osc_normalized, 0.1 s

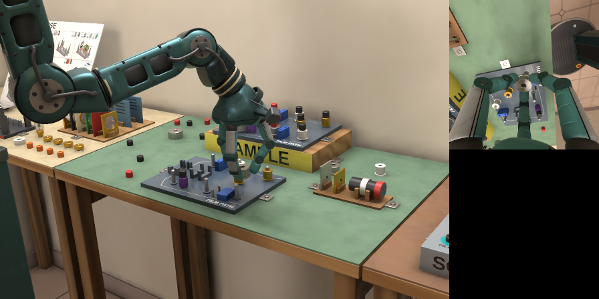R 357 -228 77, 0 -1 -100, -59 80 -1, 25, tips 0 -21 152, 17 10 152, -19 11 152. Base. Camera -523 -674 480, 82 45 -35, 46 -89 -6

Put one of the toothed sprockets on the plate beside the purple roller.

[0.009, 0.113, 0.004, 0.003, 0.000, 0.071, 0.87, 0.000, 0.000, 0.000, 0.000, 0.000, 0.000, 0.000, 0.000, 0.000, 0.000, 0.000, 0.000]
